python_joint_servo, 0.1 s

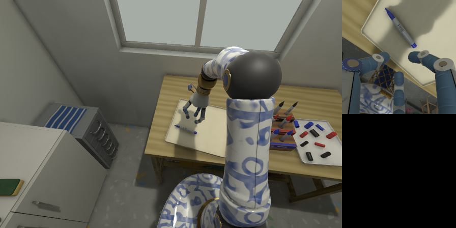R joints -13 32 -6 99 15 61 86, 482 111 138, -20 14 -97, 5 -99 -16, 36, tips 0 -26 147, 23 13 147, -22 13 147. Torso joints 534. Base. Camera 14 161 751, 61 8 -79, 13 -99 0
arm.servo_j([-0.230, 0.551, -0.097, 1.722, 0.255, 1.065, 1.500])
arm.gripper.move(0.036)
arm.move_thumb(0.000, -0.026, 0.147)
arm.move_index(0.023, 0.013, 0.147)
arm.move_middle(-0.022, 0.013, 0.147)
torso.move(0.534)
base.move(0.000, 0.000, 0.000)

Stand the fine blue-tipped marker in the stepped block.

arm.servo_j([-0.364, 0.584, -0.107, 1.795, 0.176, 0.840, 1.579])
arm.move_index(0.022, 0.013, 0.147)
arm.move_middle(-0.023, 0.013, 0.147)
